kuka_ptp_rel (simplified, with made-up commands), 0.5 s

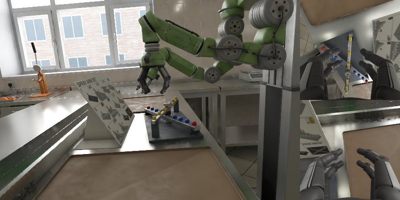R joints -2 -8 53 79 142 105 -117, 628 -199 149, 61 -6 -79, -10 -100 0, 35, tips 18 -25 147, 18 25 147, -18 26 147, -18 -25 147. L joints 4 2 91 25 106 164 -95, 541 227 204, 0 0 -100, 96 -28 0, 49, tips 18 33 147, 18 -33 147, -18 -33 146, -18 33 147. Torso joints 732. Base. Camera 537 1016 327, 3 -98 -20, -100 -2 -7

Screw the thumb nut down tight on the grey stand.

END
